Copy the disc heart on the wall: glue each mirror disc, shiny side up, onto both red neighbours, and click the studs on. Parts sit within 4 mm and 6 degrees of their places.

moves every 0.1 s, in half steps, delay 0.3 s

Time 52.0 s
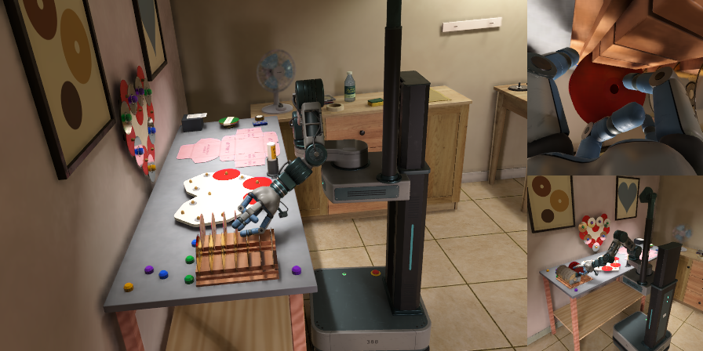C525 R462683557421550464503444417130t500425657i528500657m500574657r524500598e528598618

hold
Rt500509500m500493501
hold
hold
Rm500496500
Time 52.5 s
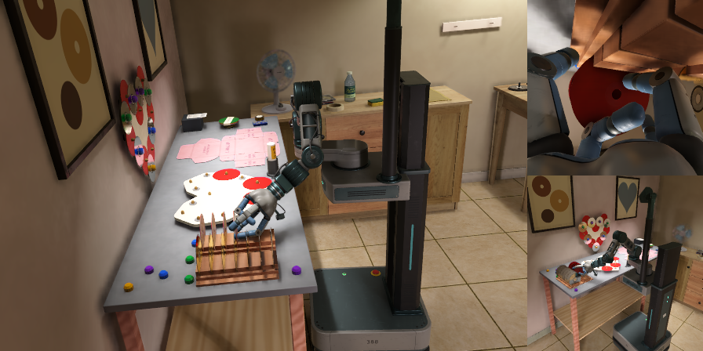C525 R459685557421550464502444417130t500425657i528500657m500574657r524500598e527598617

hold
Rt500501501m500497500
Rm500496500
Rt500502501
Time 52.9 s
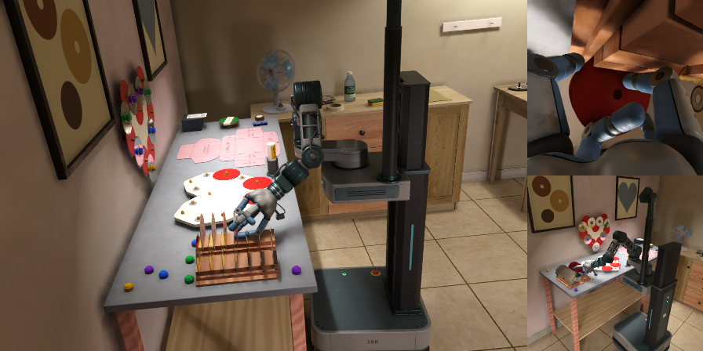C525 R459685557421550464502444417116t500433657i528500657m500568658r524500598e527598618

Rm500496500
Rt500503500m500496500
Rm500495500
Rt500503499
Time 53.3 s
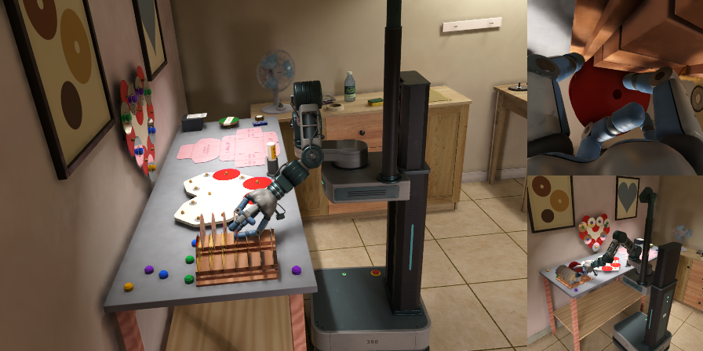C525 R459685557421550464502444417114t500434658i528500657m500567658r524500598e527598618

R500496500
R500480500
R503462501
R505450502496502497500
R511444504490508494500
R520436510479520483500
R530430517466530474500
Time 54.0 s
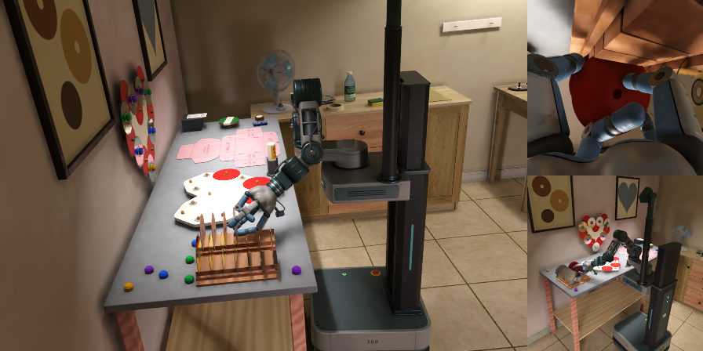C525 R459682557421550464502444417114t500434657i528500657m500566658r524500598e527596620

R535428519459534471500
R534430519459536469500
R525440524459538469500
R514454529459538469500
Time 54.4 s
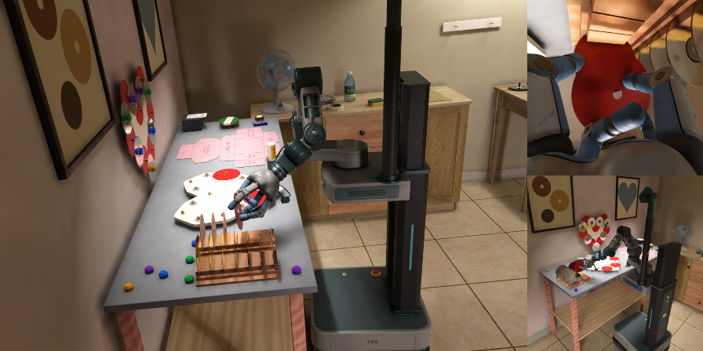C525 R463669559422552466489435425113t500434657i529500657m500566658r524500598e529588629

R494478538459540471500
R478498546462540472500
R462518551462540472500
R455530555462542472500
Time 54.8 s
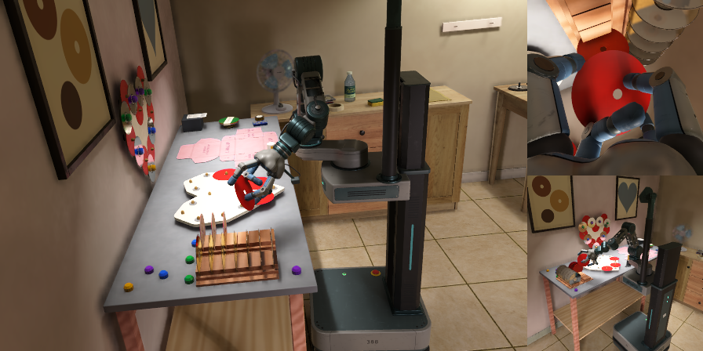C525 R469655565427560469453422459113t500434657i529500657m500566658r524500598e531581641

R452542554463544473500
R455548550466544474500
R461554548466544474500
R462558547466546474500
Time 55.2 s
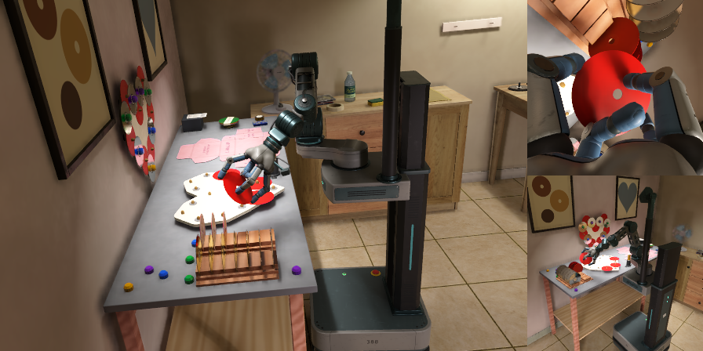C525 R463658575431567472430428500113t500434657i529500657m500566658r524500598e528580649

R462560545466548474500
R463560544466548474500
R468560544466546476500
R475560541470544479500e478524506
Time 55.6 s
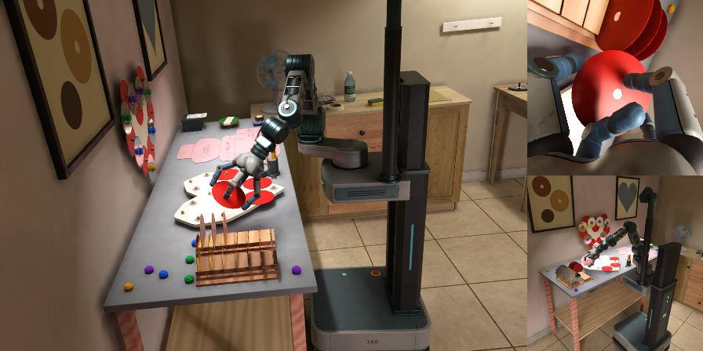C525 R454669586436573477426447541113t500434657i529500657m500566658r524500598e524582651

R484550532476536483500
R491534524483526488500
R497516512
R498506505497504499500
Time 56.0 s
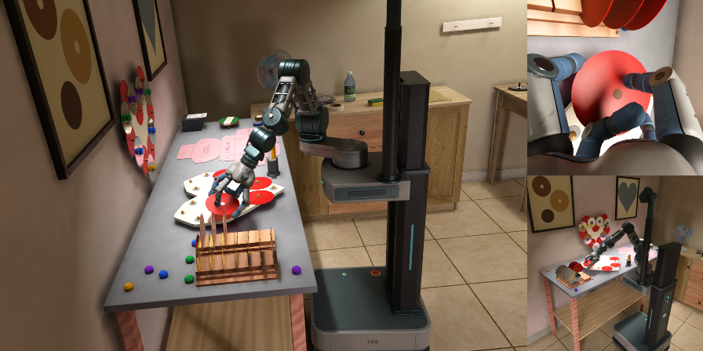C525 R447683595442579480439474575113t500434657i529500657m500566658r524500598e518586652

R500500500500500500500
hold
R500500500
R500510500504500498500
